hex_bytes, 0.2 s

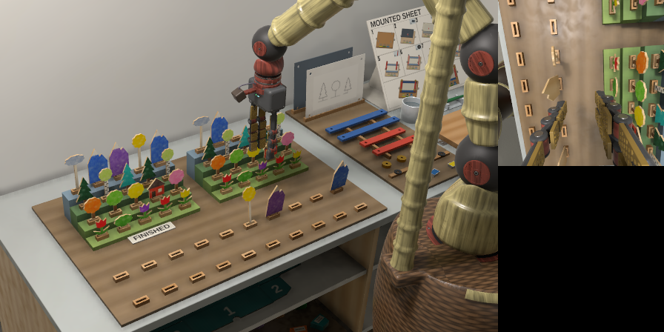R 75 966 1573, 0 100 0, -56 0 83, 42. Base. Camera 1155, 2 55 84, 100 -4 0

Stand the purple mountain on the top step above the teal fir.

80765A92280280C7EBAE7800800800
